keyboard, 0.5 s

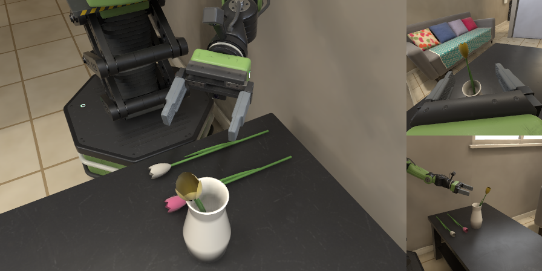R -7 357 365, -32 24 -92, -95 -1 32, 94. Camera 1079, -1 73 69, 100 1 0

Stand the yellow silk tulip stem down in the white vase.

> a2 r2 w7
